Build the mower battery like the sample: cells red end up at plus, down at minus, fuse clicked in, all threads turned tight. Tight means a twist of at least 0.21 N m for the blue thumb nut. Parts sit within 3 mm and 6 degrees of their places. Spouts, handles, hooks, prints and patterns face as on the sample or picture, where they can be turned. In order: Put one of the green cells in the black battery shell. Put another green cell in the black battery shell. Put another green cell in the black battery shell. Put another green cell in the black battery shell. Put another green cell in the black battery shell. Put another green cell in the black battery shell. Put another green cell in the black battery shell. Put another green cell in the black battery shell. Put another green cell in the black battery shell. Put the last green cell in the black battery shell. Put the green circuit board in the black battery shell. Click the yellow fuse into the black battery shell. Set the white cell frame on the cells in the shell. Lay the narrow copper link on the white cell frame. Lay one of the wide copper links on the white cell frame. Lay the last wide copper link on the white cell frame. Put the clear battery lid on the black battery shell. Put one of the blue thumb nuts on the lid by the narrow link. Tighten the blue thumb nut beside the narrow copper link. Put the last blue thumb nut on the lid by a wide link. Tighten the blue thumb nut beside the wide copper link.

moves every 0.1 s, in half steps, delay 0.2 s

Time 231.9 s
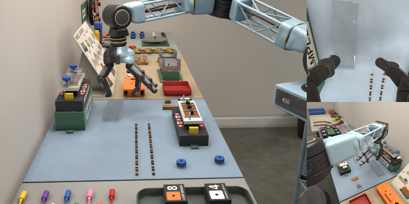C520 R467618592503600499600497498074t500451676i530625657m500548678r470624657e571539642

R482534510500502502500
R494516501
hold
hold
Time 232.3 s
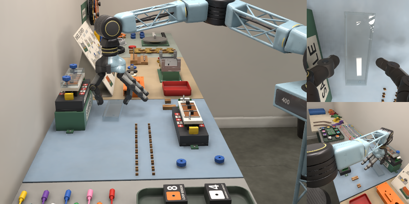C520 R461628596503600499600497497075t500450676i530625657m500548678r470624657e565546640

hold
hold
R500506500
R502514502
R502524502
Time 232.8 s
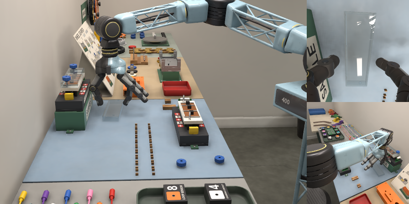C520 R461628596502600500600498497075t500450676i530625657m500548678r470624657e565547640

R500526502
R500524500e498514502
R500516500t500502500m500498500e498514502
Rt500505500m500495500
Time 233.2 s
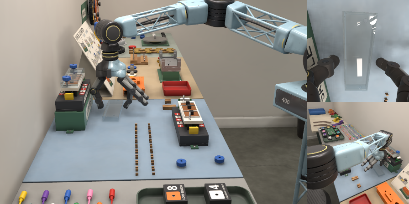C520 R461632597502600500600498497075t500450676i530625657m500548678r470624657e565548641

R500502500
Rt500505500m500495500
Rt500505500m500495500
Rt500505500m500495500
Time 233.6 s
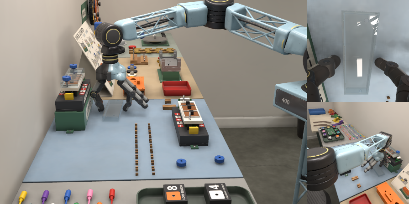C520 R461634597502600500600498497069t500453676i530625657m500545678r470624657e565550641

Rt500505500m500495500
Rt500505500m500495500
Rt500505500m500495500
Ri500499501m500494499r500499501
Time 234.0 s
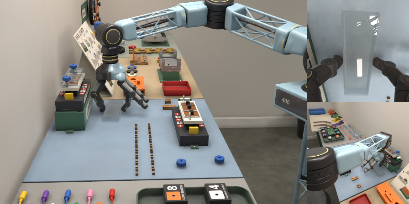C520 R461634597502600500600498497058t500458676i530625657m500539678r470624657e565550641

Rt500507498i500496504m500487497r500495505
Rt500511497i500491507m500481495r500493506
R500498500i500491507r500492507
R502492498500502500500t500512498i500492506m500481496r500490507
R503480497500506500500i500492506r500493505
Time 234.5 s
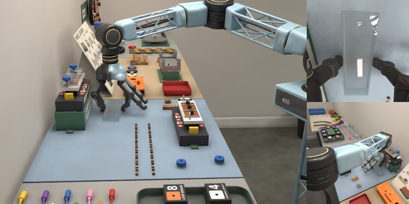C520 R461634597502600500600498497055t500460676i530619662m500538678r470618663e565550641

R509464494500522500500i500492505r500494504
R515448493500538500500i500492505r500492505e517464502
R527438485500558500500i500492505e521456503
R538434479500572500500i500492505e532444505
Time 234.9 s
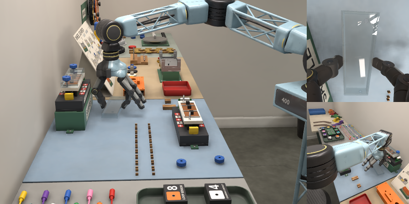C520 R462630596502600499599498487055t500460676i530609669m500537678r470610669e566547641

R547438473500580500500i500492504r500496502e536438504
R552446469500580500500e540436503
R558456466500578498500r500496502e541436501
R563462463498578498500i500496502r500496502e543436498
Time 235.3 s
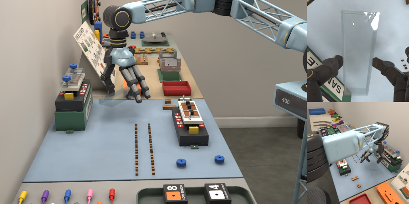C520 R470617591501600499581499441055t500460676i530599674m500537678r470603673e572537642

R567466462498578498500e547436497
R567472462498580500500e548434493
R567476462500580500500r500498501e547432489
R569480460498578498500e545430483
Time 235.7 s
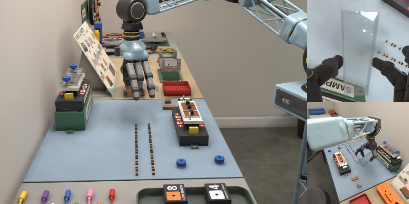C520 R482610584500600498538498408055t500460676i530595676m500537678r470599675e580523642

R569482462498578498500e545430479
R571486459498578498500e545428473
R571488459498580498500e546426467
R572490457498582498500e546422459
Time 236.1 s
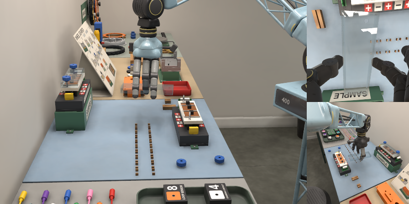C520 R496606576498600498484498401055t500460676i530595677m500537678r470597676e590509638

R575494458500582498500e547420452
R574498456500582500500e545420445
R574500456498582500500
R574502456498584498500
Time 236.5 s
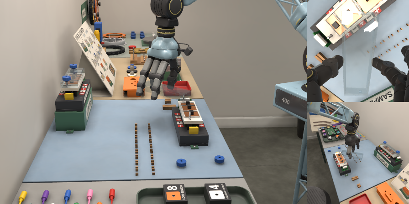C520 R510605567497600499433497426055t500460676i530595677m500537678r470597676e599493630

R569510460498578498500e534428424
R559518464498570498500e525442429
R548526475498556500500e512460446
R531528483500536500500
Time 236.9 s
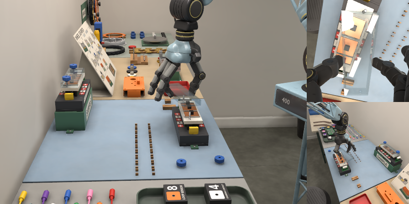C520 R524606559496600500404496472055t500460676i530595677m500537678r470597676e607476615

R514526491500518500500
R505522497
R500512500
hold
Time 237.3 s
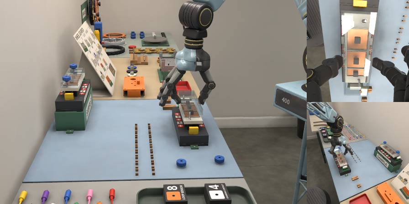C520 R530612556496600501400496496055t500460676i530595677m500537678r470597676e608470606

R498500500
hold
hold
R500500500498500498500
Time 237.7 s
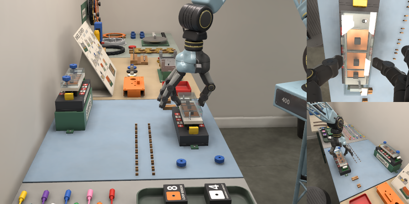C520 R530613556496600500400496495055t500460676i530595677m500537678r470597676e607470606

hold
R500502500
R500504500
R500508500
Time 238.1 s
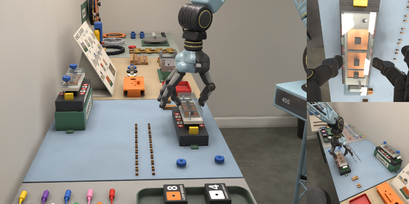C520 R530613556497600499400497495055t500460676i530595677m500537678r470597676e607471607

R500512500
R500514500
R500512500
hold
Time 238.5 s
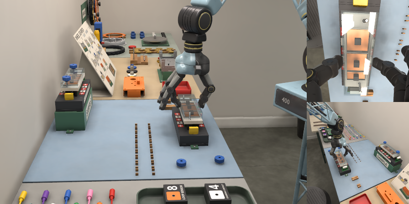C520 R530615556497600499400497495055t500460676i530595677m500537678r470597676e605472607

hold
hold
R500502500498500500500
R500498500
R500494500
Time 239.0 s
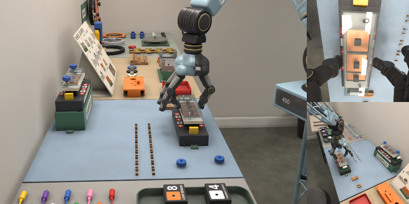C520 R530615556497600499400497495054t500460676i530595677m500538678r470597676e604472607

R500488500
R500486500
R500490502e509500502
R500496500e503502503
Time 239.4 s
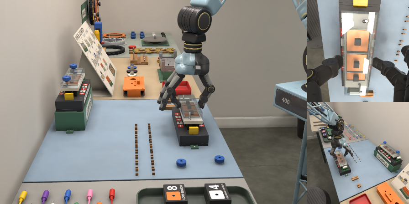C520 R530614556497600498400497495055t500460676i530595677m500538678r470597676e605472608

Re500502502
hold
hold
hold
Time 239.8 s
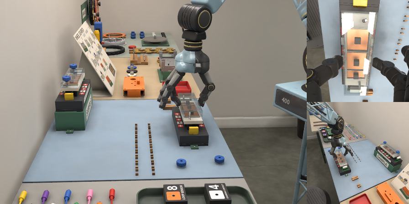C520 R530613556497600498400497495055t500460676i530595677m500538678r470597676e607472608

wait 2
R500502500
R500504500
R502508500
R502512500
R500512500
R498510500
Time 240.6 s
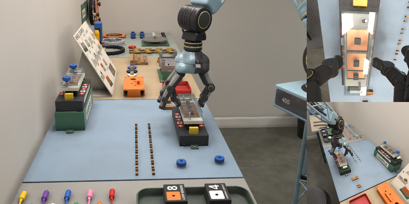C520 R530614556497600498400497495055t500460676i530595677m500538678r470597676e606472608

R500506500
hold
hold
hold
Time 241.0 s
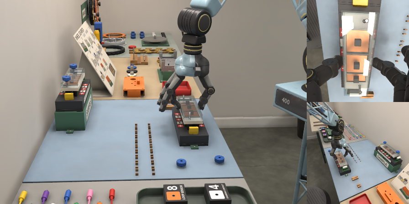C520 R530616556497600498400497495055t500460676i530595677m500538678r470597676e604473608

Rt500506499m500490498
Rt500499500m500499500
Rm500501500
Rt500499500
Rm500501500
Rt500499500m500501500
Rt500495500i500502499m500505500r500502499
Rt500494500i500516491m500505500r500514492
Rt500496500i500519489r500517490
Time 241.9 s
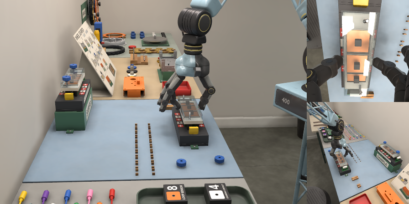C520 R530616556497600498400497495059t500458676i530595677m500540678r470597676e604473608

Ri500519488m500501500r500516490
R500488500i500516489r500513490
R500468500i500512491r500510492e524490497
R501460496502494502500i500508493r500509493e529490500
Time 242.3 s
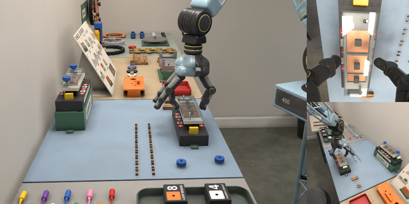C520 R530616556497600498400497495067t500454676i530614666m500544678r470614666e604473608

R505470487500484500500e516498507
R508484472500466500500i500503497e501508514
R512486456500446498500r500501499e489518523
R517486441502430500500t500503500i500505496m500497500e478528530
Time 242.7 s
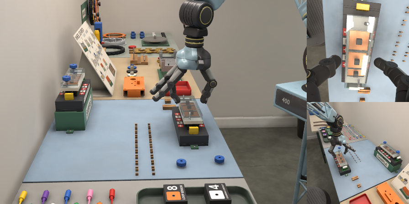C520 R531610554497600499401497488067t500454676i530620661m500544678r470623658e609471608

R519490432502420500500t500507500m500493500
R521496430502418500500t500510500m500490500
R523500429500418498500t500512500m500489500e447540527
R522502427500418498500t500503499m500495499r500501499e438544525
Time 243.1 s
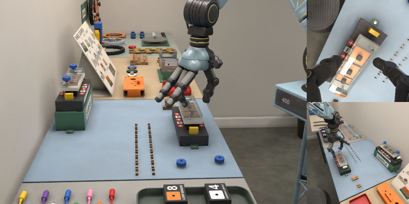C520 R534607542497600499418497442060t500457676i530624658m500540678r470623659e605475612

R522506427500416498500t500501500m500499500r500502498e430548516
R520510428502418500500t500502500m500498500e425546505
R523512429502418500500t500501500m500498500
R521516430500418500500t500506499i500498502m500491498r500500499
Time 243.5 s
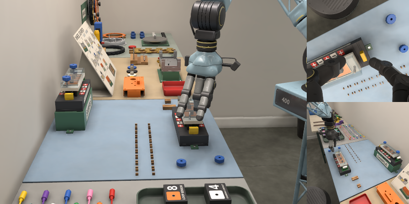C520 R538608528499600498464498407047t500463676i530625657m500533678r470622659e593483616

R521520432500418500500t500502500i500500499m500498500r500503497e417548486
R521526432500418500500t500502500i500499500m500497500r500503497e414552481
R520532436500418500500t500506499i500498502m500492498r500502498e414554473
R519538440500418500500t500500501i500503497m500501500r500504496e417556468
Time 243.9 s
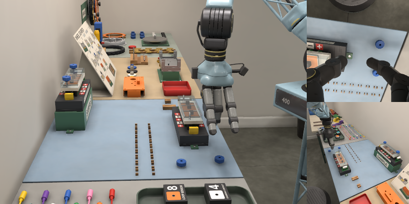C520 R543612514499600500521500402039t500466675i530623659m500528677r470620661e577492615

R516546445500418500500t500500501m500503501r500505496e417560468
R512552454500424500500m500506502r500505496e425560468
R508554465500434500500i500505496r500505496e436556474
R507546478500452502500i500503497r500503497e455544482
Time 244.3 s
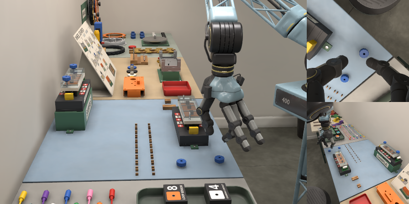C520 R546620502500600500571500429038t500467676i530621661m500528677r470620661e560504608

R506532488498472502500i500504496e473528490
R502518498498488500500r500502498
R502508500r500504496
R500502500500500500500
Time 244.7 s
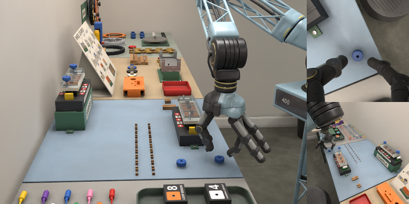C520 R548628498499600500588501453040t500467676i530624658m500530678r470622660e550513604

hold
hold
R500508502
R500516500
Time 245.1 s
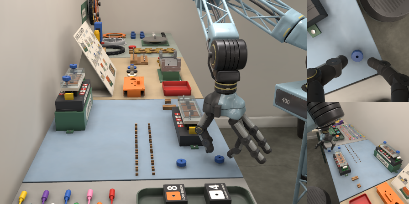C520 R548629498499600500589501454040t500467676i530625656m500530678r470622659e549513604

R500524500
R500526500
R500524500
R500516500t500503500m500498500r500503498
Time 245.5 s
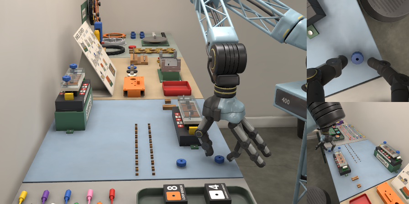C520 R547632498499600500589500454040t500467676i530625656m500530678r470622659e548515603

R500508500t500506500m500495500
hold
Rt500506500m500495500
Rt500506500m500495500
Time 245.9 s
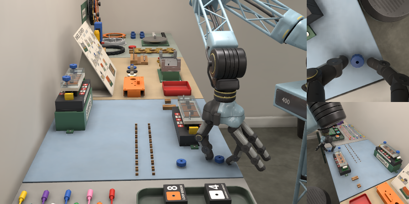C520 R547635498499600500589501454036t500469676i530625656m500528678r470624658e546516602

Rt500506500m500495500
Rt500506499m500495500
Rt500506499m500495500
Rt500503499i500499501m500496499
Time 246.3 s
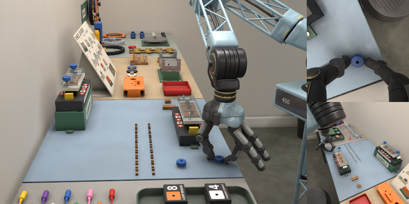C520 R547635498499600500589501454026t500473676i530625656m500523678r470625657e547515602

Rt500507498i500495505m500490497r500495504
Rt500511496i500493506m500484494r500493506
Rt500512496i500493506m500483493r500493506
Rt500513496i500492506m500483494r500492506
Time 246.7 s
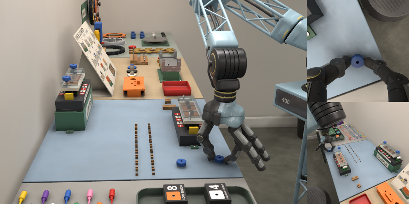C520 R547635498499600500589501454023t500475676i530623658m500521678r470622659e547516602

R500496500t500512496i500492506m500483494r500492506
R500486502500498498500i500492506r500492506e506500509
R496462511500494498500i500492505r500492505e522492524
R493440524500488500500i500492505r500492505e538482541
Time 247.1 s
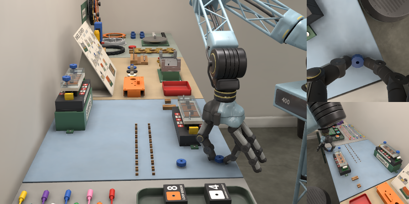C520 R547634498499600500589501454022t500476676i530614666m500521678r470613666e547515602

R488420546500480500500i500492505r500492505e562476564
R484416565500474500500i500492505r500492505e577484583
R479422585500470500500r500492504e586498595
R475434596500470500500e586512599
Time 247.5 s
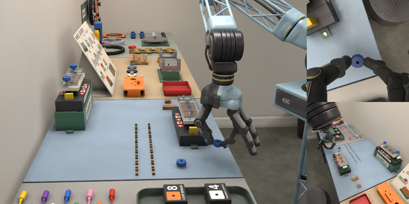C520 R546622504499600500593501463022t500476676i530604672m500521678r470604672e554512610

R471446607502470500500e588524599
R469456616502468500500r500497501e591532594
R468466620502468500500e590540590
R469474622502468500500e589544582
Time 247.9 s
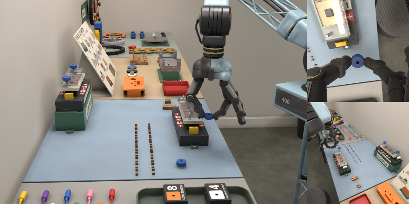C520 R541609524499600499599501484022t500476676i530600675m500521678r470597675e571514630

R467484623502470500500e584548573
R465490625502470500500e580550564
R467498625502468500500e577552558
R469506622502468502500e571552549
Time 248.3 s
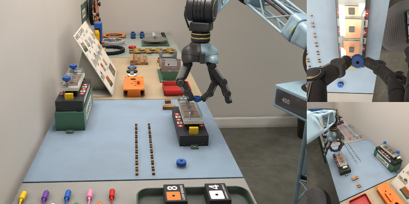C520 R534604548499600499600501506022t500476676i530600675m500521678r470595676e589523647

R473516607502474502500e556550538
R477524585502480502500
R483524553502486500500
R492518528502492500500
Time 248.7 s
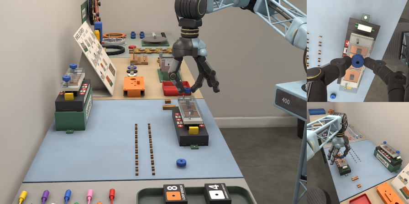C520 R529606570499600499597501526022t500476676i530600675m500521678r470595676e604534658

hold
R498504502
R500502500502500502500
hold
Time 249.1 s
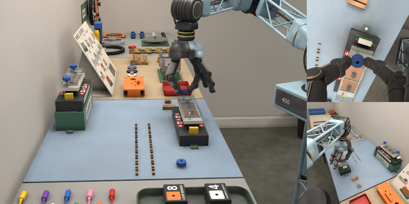C520 R527609576500600499595500531022t500476676i530600675m500521678r470595676e607539660

hold
hold
R500502500
R500504498
R500506498
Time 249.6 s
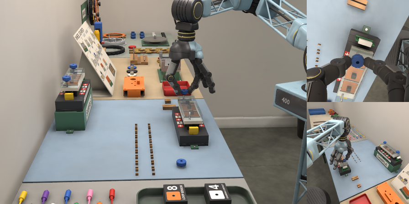C520 R527609576499600500595501531022t500476676i530600675m500521678r470595676e607538660

R500506498
R500506500500504500500
R500504500500528500500e502492498
R500500500500556500500
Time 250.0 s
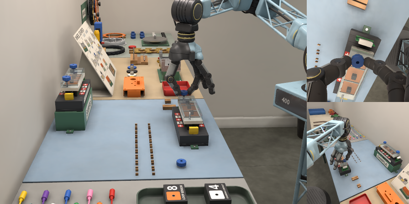C520 R527610576499600500595501531022t500476676i530600675m500521678r470595676e607538660

R500500500500578500500e508464492
R500500500500586500500
R500500500498588500500e511458487
R500500500498586500500
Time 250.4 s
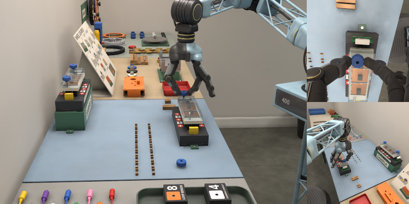C520 R527610576500600500600500498022t500476676i530600675m500521678r470595676e607534659

R500500500500586500500e511456485
R500500500500588500500
R500502500500588502500e510454481
R500500500500588502500
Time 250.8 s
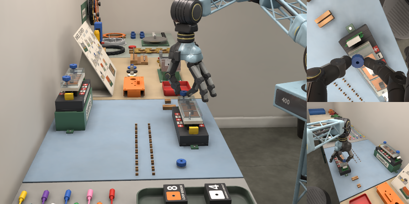C520 R527610576500600500581500442022t500476676i530600675m500521678r470595676e609525655

R500500500500586500500e507454478
R500500500500586500500m500482493
R500500500498588500500e508452473
R500500500500588500500
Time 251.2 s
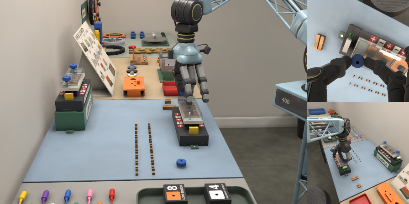C520 R527610576499600500533501405022t500476676i530600675m500521678r470595676e611515651

R500500500500588500500e505452468
R500500500500586500500
R500500500500588500500e506450464
R500500500500588500500
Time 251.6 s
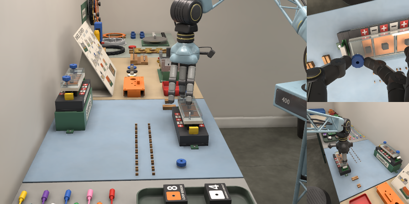C520 R526611576500600500472500404022t500476676i530600675m500521678r470595676e612504644

R500500500500588500500e505446458
R500500500500586502500
R500500500500586502500e504450454
R500500500500588500500
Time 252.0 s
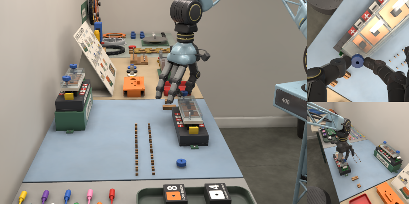C520 R526611576500600500422500437022t500476676i530600675m500521677r470595676e613493636

R500500500498588500500
R500500500498586500500e502450444
R500500500500586500500e500456447
R500500500500586500500
